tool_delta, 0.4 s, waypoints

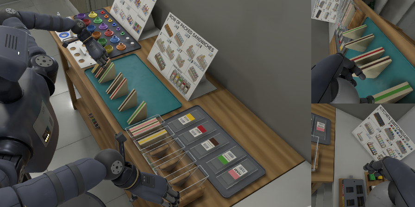R -3 808 429, 0 100 0, 100 0 1, 96, tips 15 -12 123, 21 106 124, 4 106 125, -13 107 122, -28 104 102. L -270 988 1272, 33 93 18, -51 1 86, 21, tips 15 -22 124, 15 -72 125, 7 -44 74, -10 -40 66, -21 -40 59. Base. Camera 1111, 0 71 71, 100 0 0

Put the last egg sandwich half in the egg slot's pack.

R500500500 L499608517499485501499t500500500i500500500m500500500r500500499l500500500
